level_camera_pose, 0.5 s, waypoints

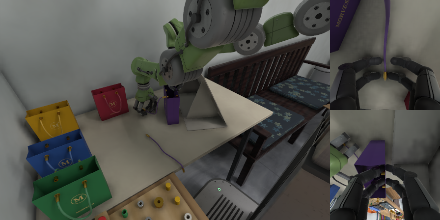R 44 367 680, 4 95 -31, 99 0 13, 0, tips 18 -6 147, 18 7 147, -18 7 146, -18 -7 146. L -108 512 679, 0 100 0, -75 0 -67, 16, tips 19 18 130, 18 -14 130, -18 -17 130, -18 14 130. Base. Camera 509, -1 59 81, 100 2 0
R511592420504595469599500513000t500500500i500500500m500500500r500500500 L473628420500600500425500433016t500500500i500500500m500500500r500500500 B500500500

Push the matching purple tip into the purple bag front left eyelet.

Rt500516491i500478487m500480489r500521489 L473629419500600500425500433001t500492501i500508501m500508501r500492501
